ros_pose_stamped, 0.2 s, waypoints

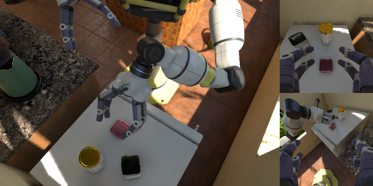R 533 -177 257, 51 60 -62, 53 -78 -34, 202, tips 29 -117 235, 29 116 235, -29 116 235, -29 -116 235. L 866 38 121, 67 -23 -71, -32 -95 1, 100, tips 29 63 234, 29 -63 234, -29 -63 234, -29 63 234. Camera 1144 221 933, -48 -14 -87, -28 96 0
right_pose: {position: {x: 0.5332, y: -0.1767, z: 0.2575}, orientation: {x: -0.878, y: -0.193, z: -0.347, w: 0.268}}
right_gripper: {position: 0.2017}
right_thumb: {thumb_x: 0.0295, thumb_y: -0.1166, thumb_z: 0.2346}
right_index: {index_x: 0.0295, index_y: 0.1164, index_z: 0.2347}
right_middle: {middle_x: -0.0295, middle_y: 0.1164, middle_z: 0.2347}
right_ring: {ring_x: -0.0295, ring_y: -0.1164, ring_z: 0.2347}
left_pose: {position: {x: 0.8660, y: 0.0376, z: 0.1207}, orientation: {x: 0.911, y: -0.151, z: 0.378, w: 0.066}}
left_gripper: {position: 0.1002}
left_thumb: {thumb_x: 0.0295, thumb_y: 0.0628, thumb_z: 0.2343}
left_index: {index_x: 0.0295, index_y: -0.0630, index_z: 0.2343}
left_middle: {middle_x: -0.0295, middle_y: -0.0627, middle_z: 0.2342}
left_ring: {ring_x: -0.0295, ring_y: 0.0625, ring_z: 0.2342}

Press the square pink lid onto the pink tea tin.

right_pose: {position: {x: 0.5335, y: -0.1766, z: 0.2571}, orientation: {x: -0.878, y: -0.193, z: -0.346, w: 0.267}}
left_pose: {position: {x: 0.8517, y: 0.0432, z: 0.0963}, orientation: {x: 0.918, y: -0.148, z: 0.365, w: 0.058}}
left_gripper: {position: 0.1006}
left_thumb: {thumb_x: 0.0295, thumb_y: 0.0632, thumb_z: 0.2343}
left_index: {index_x: 0.0295, index_y: -0.0636, index_z: 0.2343}
left_middle: {middle_x: -0.0295, middle_y: -0.0630, middle_z: 0.2341}
left_ring: {ring_x: -0.0295, ring_y: 0.0628, ring_z: 0.2341}
